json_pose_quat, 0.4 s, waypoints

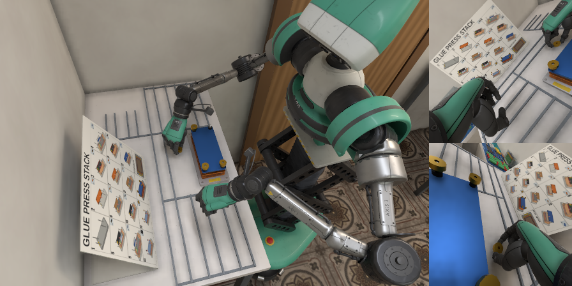R 483 -124 15, -1 0 -100, 61 79 0, 9, tips 16 30 124, 16 65 125, 7 43 65, -10 41 58, -21 41 52. L 433 190 121, -1 -1 -100, -95 32 0, 9, tips 18 -30 107, 18 -64 108, 7 -43 74, -10 -40 66, -21 -39 60. Base. Camera 585 576 948, -21 -59 -78, -97 25 6
{"right": {"position": [0.483, -0.124, 0.015], "rotation": [0.003, -0.322, -0.947, -0.001], "gripper": 0.009, "thumb": [0.016, 0.030, 0.124], "index": [0.016, 0.065, 0.125], "middle": [0.007, 0.043, 0.065], "ring": [-0.010, 0.041, 0.058], "little": [-0.021, 0.041, 0.052]}, "left": {"position": [0.433, 0.190, 0.121], "rotation": [0.005, 0.584, -0.811, 0.001], "gripper": 0.009, "thumb": [0.018, -0.030, 0.107], "index": [0.018, -0.064, 0.108], "middle": [0.007, -0.043, 0.074], "ring": [-0.010, -0.040, 0.066], "little": [-0.021, -0.039, 0.060]}, "base": [0.000, 0.000, 0.000]}

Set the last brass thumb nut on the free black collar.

{"right": {"position": [0.483, -0.123, 0.014], "rotation": [0.004, -0.322, -0.947, 0.000], "gripper": 0.000, "thumb": [0.017, 0.043, 0.121], "index": [0.017, 0.053, 0.122], "middle": [0.007, 0.044, 0.063], "ring": [-0.010, 0.041, 0.057], "little": [-0.021, 0.040, 0.053]}, "left": {"thumb": [0.018, -0.029, 0.107], "middle": [0.007, -0.044, 0.073]}}
